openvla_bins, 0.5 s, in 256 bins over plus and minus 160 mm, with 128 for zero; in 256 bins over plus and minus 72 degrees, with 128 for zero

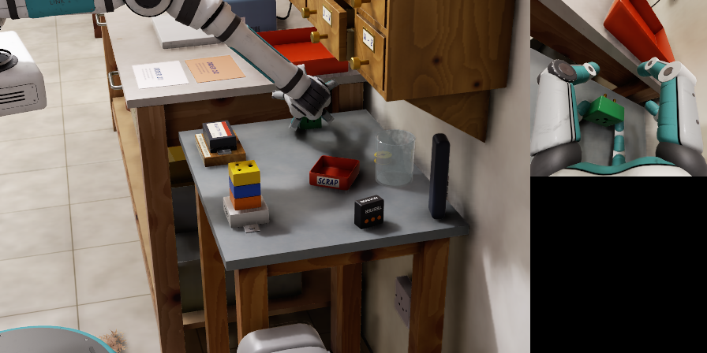R 99 -188 2136, 2 -6 100, 99 12 -1, 97, tips 0 -56 147, 53 -17 147, 33 45 146, -33 48 147, -55 -19 147. Base. Camera 872, -3 -89 -45

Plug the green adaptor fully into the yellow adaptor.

128 126 127 128 128 128 158 128 128 128 128 128 128 128 128 128 128 127 128 130 129 128 128 128 128
